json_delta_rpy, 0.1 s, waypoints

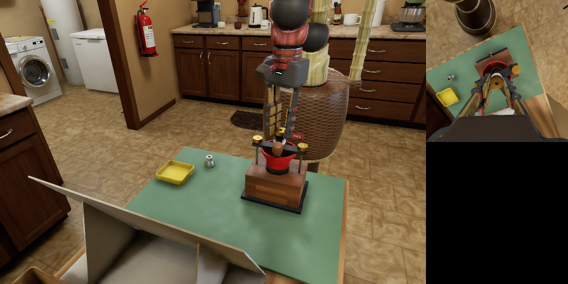R 629 -11 1063, 0 0 -100, 42 91 0, 30. Camera 1267 78 1399, -79 -35 -51, -38 93 -5

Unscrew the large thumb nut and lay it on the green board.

{"arm": {"position": {"x": -0.2, "y": -0.7, "z": -0.6}, "rotation": {"roll": 0.0, "pitch": 0.1, "yaw": 7.0}, "grip": 0.31}}
